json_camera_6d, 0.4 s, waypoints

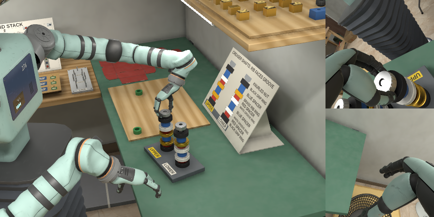R -62 210 1083, 10 65 76, 99 1 -13, 81, tips 13 -10 103, 18 89 104, 3 90 105. L 7 15 1578, 6 87 48, 77 -35 53, 33, tips 12 -14 104, 20 -60 106, 6 -60 106. Base. Camera 1765, -6 -87 -49
{"right": {"position": [-0.062, 0.210, 1.083], "rotation": [0.094, -0.762, 0.641, 0.991, 0.010, -0.134], "gripper": 0.081, "thumb": [0.013, -0.010, 0.103], "index": [0.018, 0.089, 0.104], "middle": [0.003, 0.090, 0.105]}, "left": {"position": [0.007, 0.015, 1.578], "rotation": [-0.632, -0.345, 0.695, 0.773, -0.346, 0.531], "gripper": 0.033, "thumb": [0.012, -0.014, 0.104], "index": [0.020, -0.060, 0.106], "middle": [0.006, -0.060, 0.106]}, "base": [0.000, 0.000, 0.000]}

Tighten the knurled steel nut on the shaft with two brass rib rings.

{"right": {"position": [-0.063, 0.210, 1.084], "rotation": [0.094, -0.762, 0.641, 0.991, 0.009, -0.133], "gripper": 0.081, "thumb": [0.013, -0.010, 0.103], "index": [0.018, 0.089, 0.104], "middle": [0.003, 0.090, 0.105]}, "left": {"position": [0.007, 0.014, 1.578], "rotation": [-0.598, -0.362, 0.715, 0.799, -0.333, 0.500], "gripper": 0.019, "thumb": [0.013, -0.018, 0.104], "index": [0.020, -0.057, 0.105], "middle": [0.006, -0.057, 0.105]}, "base": [0.000, 0.000, 0.000]}
